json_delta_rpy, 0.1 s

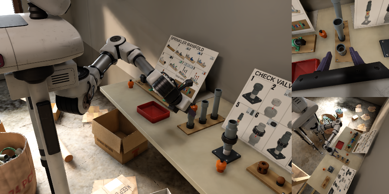R 686 -135 100, 68 8 -73, 12 -99 0, 57. Base. Camera 38 -832 664, 47 75 -47, 85 -52 1

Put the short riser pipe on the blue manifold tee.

{"arm": {"position": {"x": 0.7, "y": 0.2, "z": -0.7}}}
